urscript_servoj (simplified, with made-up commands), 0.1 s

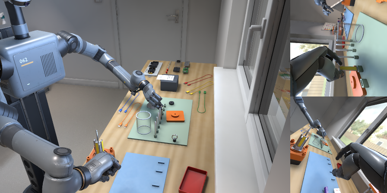R joints 64 35 -29 32 117 -86 -86, 694 -183 178, 4 49 -87, 8 86 50, 18, tips 17 23 123, 26 70 125, 6 44 75, -13 40 67. L joints -16 61 -13 101 -27 7 29, 555 382 92, 75 23 -62, -49 83 -28, 8, tips 17 -29 123, 25 -63 125, 6 -44 75, -13 -40 67. Torso joints 678. Base. Camera 1133 -595 797, -50 71 -49, 83 56 -3
right: servoj([1.1202, 0.6095, -0.5085, 0.5508, 2.0497, -1.5086, -1.5057])
right: rq_move(207)
right: set_thumb([0.017, 0.023, 0.123])
right: set_index([0.026, 0.070, 0.125])
right: set_middle([0.006, 0.044, 0.075])
right: set_ring([-0.013, 0.040, 0.067])
left: servoj([-0.2804, 1.0582, -0.2254, 1.7655, -0.4783, 0.1207, 0.5053])
left: rq_move(234)
left: set_thumb([0.017, -0.029, 0.123])
left: set_index([0.025, -0.063, 0.125])
left: set_middle([0.006, -0.044, 0.075])
left: set_ring([-0.013, -0.040, 0.067])
set_torso([0.678])
set_base([0.000, 0.000, 0.0000])

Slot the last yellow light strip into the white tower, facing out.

right: rq_move(208)
right: set_middle([0.006, 0.044, 0.076])
left: servoj([-0.2807, 1.0580, -0.2263, 1.7656, -0.4786, 0.1204, 0.5051])
left: set_thumb([0.017, -0.030, 0.123])
left: set_index([0.025, -0.062, 0.125])
left: set_ring([-0.013, -0.041, 0.066])
